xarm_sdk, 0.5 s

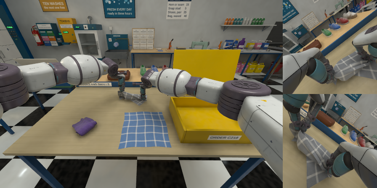R 994 -19 30, 0 0 -100, 100 9 0, 0, tips 22 46 155, 34 61 155, 11 62 155. L 1011 157 97, -1 -1 -100, -99 14 0, 0, tips 21 -46 154, 32 -60 154, 10 -62 155. Base. Head 0 32. Camera 247 0 519, 85 0 -52, 0 -100 0
right.set_servo_cartesian([993.9, -18.9, 30.0, 179.8, 0.2, 95.4])
right.set_gripper_position(0)
right.move_thumb(21.6, 45.7, 154.8)
right.move_index(34.0, 60.9, 154.6)
right.move_middle(11.2, 61.9, 155.3)
left.set_servo_cartesian([1011.4, 157.2, 96.8, 179.8, -0.5, -98.0])
left.set_gripper_position(0)
left.move_thumb(21.5, -46.0, 154.2)
left.move_index(32.3, -60.2, 154.2)
left.move_middle(10.1, -61.6, 155.0)
base.move(0.0, 0.0, 0.0)
head.move(-0.1, 31.5)

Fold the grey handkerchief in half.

right.set_servo_cartesian([1015.5, -44.8, 107.3, 177.9, 0.4, 94.9])
right.move_thumb(23.9, 75.8, 143.1)
right.move_index(30.0, 48.7, 149.8)
right.move_middle(7.6, 49.3, 148.6)
left.set_servo_cartesian([1029.5, 135.1, 132.8, 181.7, -0.3, -97.0])
left.move_thumb(24.3, -74.0, 143.6)
left.move_index(29.7, -49.3, 149.6)
left.move_middle(7.4, -49.3, 148.4)
base.move(0.1, -0.1, 0.0)
